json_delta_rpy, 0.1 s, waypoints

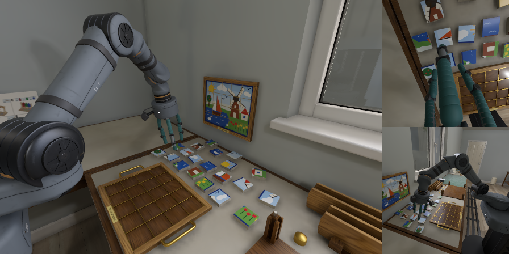R 648 163 81, 20 -1 -98, 43 -90 9, 70. Base. Camera 218 -410 431, 63 68 -37, 73 -68 -1

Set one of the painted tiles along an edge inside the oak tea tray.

{"arm": {"position": {"x": 0.0, "y": 0.0, "z": -21.0}}, "base": {"forward": 0.1, "left": 0.3, "turn_left": 0.0}}
